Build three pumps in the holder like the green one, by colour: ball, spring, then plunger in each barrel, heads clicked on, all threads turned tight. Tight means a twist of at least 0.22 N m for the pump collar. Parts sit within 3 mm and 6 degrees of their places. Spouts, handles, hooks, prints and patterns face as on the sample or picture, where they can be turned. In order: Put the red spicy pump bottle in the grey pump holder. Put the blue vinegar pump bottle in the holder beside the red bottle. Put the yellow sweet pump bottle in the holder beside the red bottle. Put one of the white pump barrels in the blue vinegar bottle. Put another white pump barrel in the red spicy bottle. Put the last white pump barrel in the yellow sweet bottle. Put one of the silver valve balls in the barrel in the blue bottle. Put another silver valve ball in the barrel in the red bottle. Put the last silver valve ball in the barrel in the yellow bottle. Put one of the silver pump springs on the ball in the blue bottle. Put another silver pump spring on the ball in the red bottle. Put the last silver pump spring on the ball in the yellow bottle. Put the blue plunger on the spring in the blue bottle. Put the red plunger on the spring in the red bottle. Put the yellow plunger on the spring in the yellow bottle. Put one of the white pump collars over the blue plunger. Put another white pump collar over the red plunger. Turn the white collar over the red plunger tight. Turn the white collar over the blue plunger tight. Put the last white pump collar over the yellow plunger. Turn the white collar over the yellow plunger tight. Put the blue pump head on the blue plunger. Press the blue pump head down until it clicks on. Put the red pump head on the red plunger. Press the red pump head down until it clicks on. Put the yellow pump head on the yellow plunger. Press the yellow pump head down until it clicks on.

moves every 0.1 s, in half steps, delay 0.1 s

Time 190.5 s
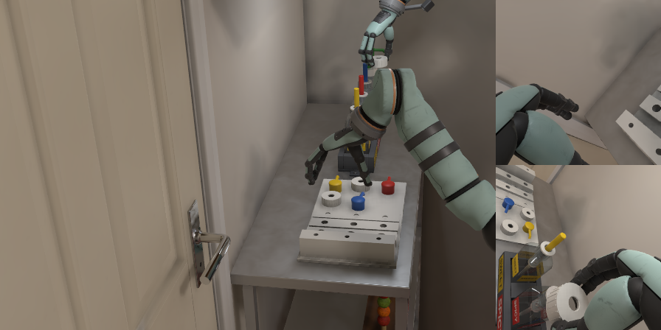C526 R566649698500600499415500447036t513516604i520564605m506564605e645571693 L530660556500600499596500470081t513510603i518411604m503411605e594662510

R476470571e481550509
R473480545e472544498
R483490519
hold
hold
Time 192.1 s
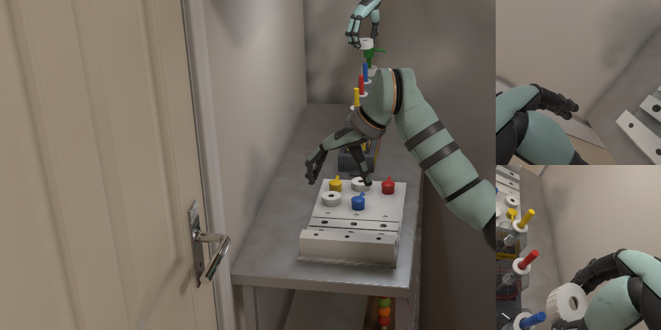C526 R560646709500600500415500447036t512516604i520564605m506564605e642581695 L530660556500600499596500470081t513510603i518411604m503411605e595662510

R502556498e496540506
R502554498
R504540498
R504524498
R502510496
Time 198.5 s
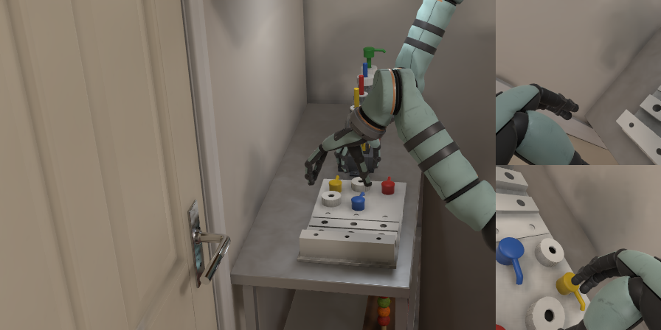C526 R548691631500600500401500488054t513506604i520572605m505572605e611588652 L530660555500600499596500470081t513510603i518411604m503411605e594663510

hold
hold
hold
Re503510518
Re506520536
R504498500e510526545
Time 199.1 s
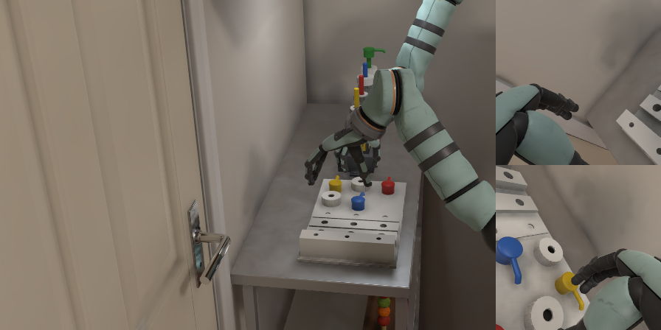C526 R548691631500600500401500488054t513506604i520572605m505572605e612590656 L530660555500600499596500470081t513510603i518411604m503411605e594663510

Re513534551
Re519542557
Re523556559
Re527568558
Re529576550
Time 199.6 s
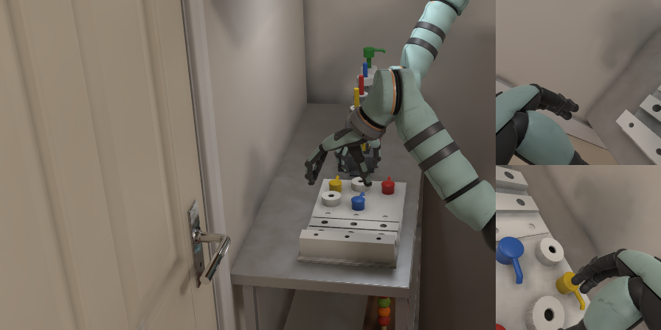C526 R548691631500600500401500488054t513506604i520572605m505572605e617602671 L530660555500600499596500470081t513510603i518411604m503411605e594663510

Re528568538
R502496502
hold
hold
hold
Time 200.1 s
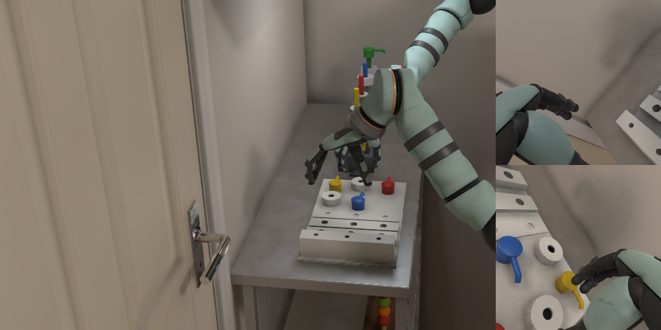C526 R548691631500600500401500488054t513506604i520572605m505572605e621611676 L530660555500600499596500470081t513510603i518411604m503411605e594663510

R502500500500484500500
R504502500500468500500
R504502500500462500500
R504502500500462500500
R504504498500462500500e494496492
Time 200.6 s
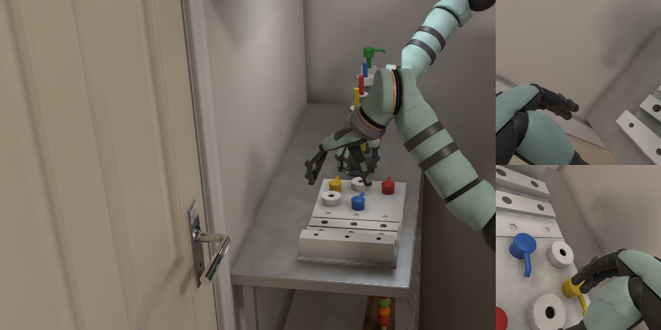C526 R548693631500600500409500459054t513506604i520572605m505572605e620608676 L530660556500600499596500470081t513510603i518411604m503411605e594663510

R502502498500462500500
R502502500500462500500
R504504500500464502500
R504512500498470502500
R504522500500480500500
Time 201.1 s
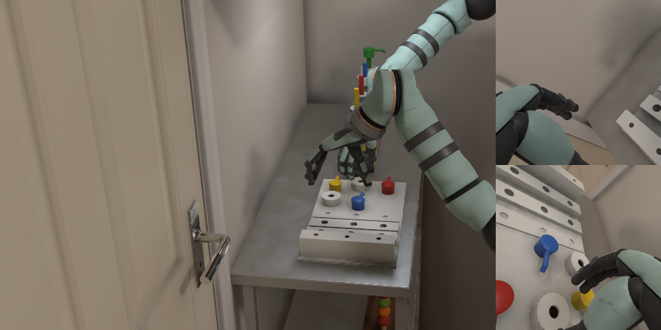C526 R548695631500600500425500434054t513506604i520572605m505572605e623618677 L530660555500600499596500470081t513510603i518411604m503411605e594663510

R504532500500490500500
R502534498
R502520498
hold
hold
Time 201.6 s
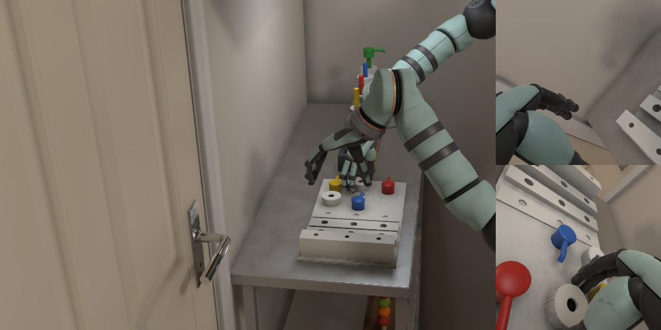C526 R548702631500600500428500431054t513506604i520572605m505572605e623625674 L530660555500600499596500470081t513510603i518411604m503411605e594663510

Rt500503500i500497500m500497500
Rt500509500i500491500m500492500
Rt500512500i500488500m500488500
Rt500503500i500499500m500499500
Rt500507499i500498499m500498499
Rt501512498i499495499m500497499
Rt501512498m500495499
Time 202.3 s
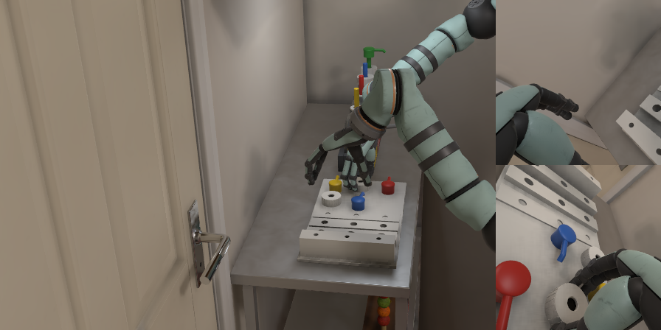C526 R548702631500600500428500431037t513516604i520565605m505565605e623625674 L530660555500600499596500470081t513510603i518411604m503411605e594663510

Rt501512498i499492499m500493499
Rt501512498
hold
Rt500509499i500494500m500496500
hold
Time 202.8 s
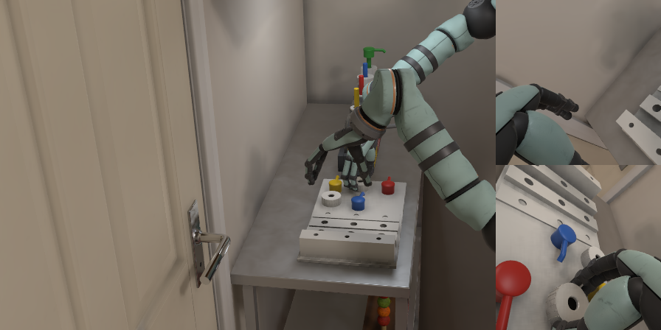C526 R548702631500600500428500431036t513515604i520564605m505564605e623625674 L530660555500600499596500470081t513510603i518411604m503411605e594663510

Rm500496499
Ri499495499
hold
R504496498
hold
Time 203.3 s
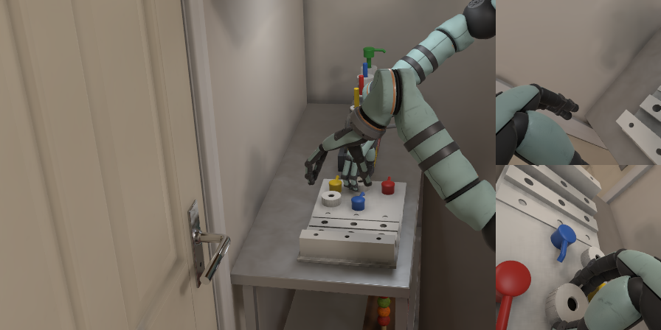C526 R548702631500600500428500431036t512515605i520564605m505563605e623625674 L530660555500600499596500470081t513510603i518411604m503411605e594663510

hold
R508472500
R514444503
R523424511
R531412522t501512498i499494499m500495499e518424545
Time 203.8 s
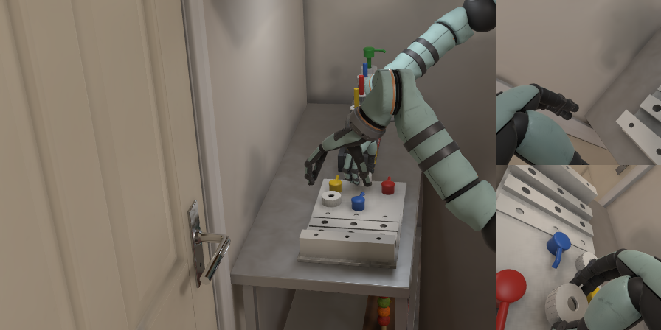C526 R550694631500600500428500431036t512515605i520564605m505563605e625616680 L530660555500600499596500470081t513510603i518411604m503411605e594663510

R532412536t502513497i499493499
R529414548500502498500t502514497m500494498
R527418558
R524424565t501513498
R520430571500500500500
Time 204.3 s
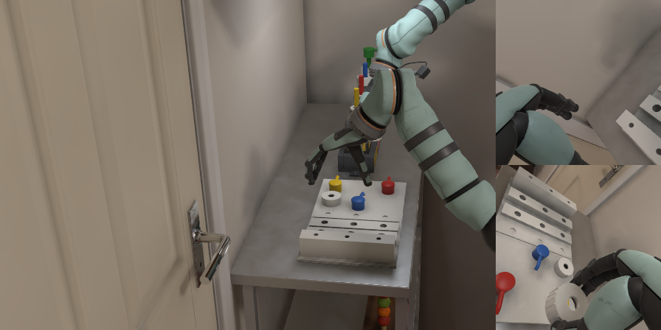C526 R557671644500600500427500432035t513516604i520564605m505563605e635600693 L530660555500600499596500470081t513510603i518411604m503411605e594663510

R518434575500502500500
R516438579
R511442581e533480520
R507446583
R501448584500502500500t500511498i500494499m500496499
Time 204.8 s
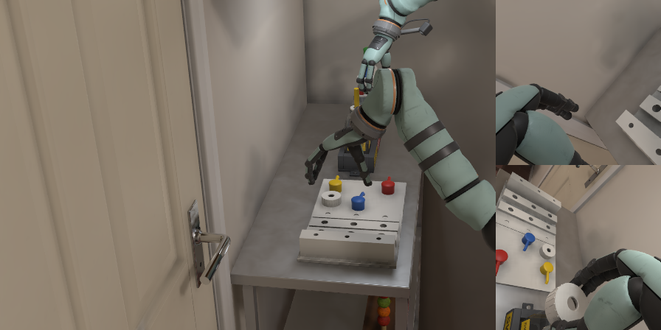C526 R561653668500600500427500432036t513515604i520564605m505563605e647594701 L530660556500600499596500470081t513510603i518411604m503411605e595662510

R495454586t500509498i500495499m500497499
R487460583t500511498i499494499m500496499
R479474561t501512498m500495499
R474486537t501513498i499493499m500494499
R483492515
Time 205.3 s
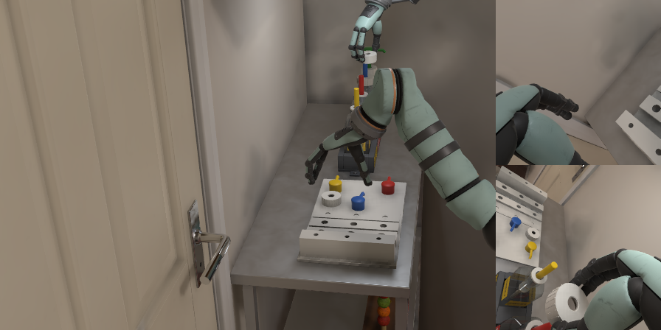C526 R557645686500600499426499433036t513515604i520564605m505563605e645595700 L530660556500600499596500470081t513510603i518411604m503411605e595662510

R496496502502502500500
Rt501511498i499494499m500495498
Rt501509499i499495500m500496499
R504502498
R502524498
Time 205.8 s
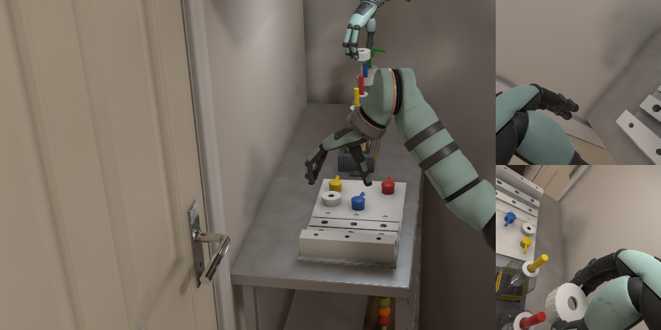C526 R556644687500600500426500433036t513515604i520564605m505563605e644595699 L531660556500600499596500470081t513510603i518411604m503411605e595662510

R500548500
R502556500e492528498
R502552498e494522496
R502540498
R504524498
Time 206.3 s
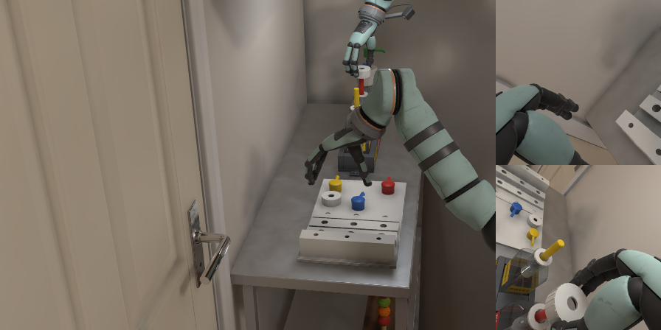C526 R556659688500600500426500433036t513515605i520564606m505563605e643602699 L530660556500600499596500470081t513510603i518411604m503411605e594662510

R504512498
hold
hold
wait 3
R502496496
hold
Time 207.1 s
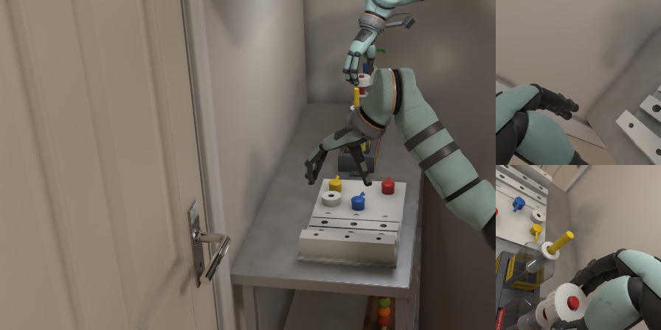C526 R556660688500600500426500433036t513515605i520564606m505563605e643603699 L530660556500600499596500470081t513510603i518411604m503411605e595662510

hold
hold
R504516498
R504534498
R502534498
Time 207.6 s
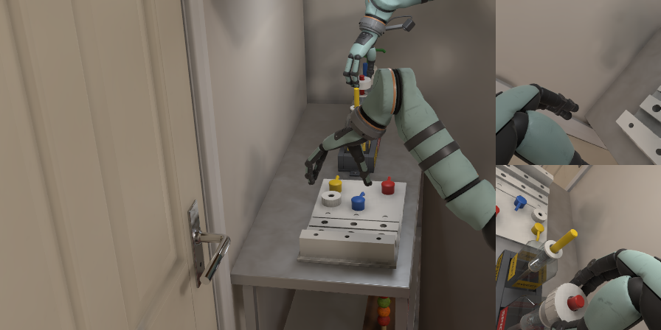C526 R556666687500600500426500433036t513515605i520564606m505563605e643605699 L530660556500600499596500470081t513510603i518411604m503411605e595662510

R502526500
R504514500
R504504498500502500500
R502498496500514500500t500511498i500494499
R502498498500534500500t501513498i500493499m500495499
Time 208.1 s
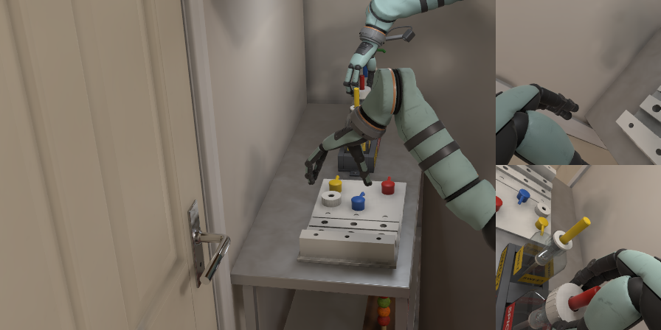C526 R556668687500600500423500437036t512515604i520564606m505563605e643607699 L530660556500600499596500470081t513510603i518411604m503411605e595662510

R504500500502562500500t502514497i499493498m500494498e517450513
R504500498502584500500t503515497i499492498
R504500496500582500500
R504498496498572500500
R504500496498568500500e473452472
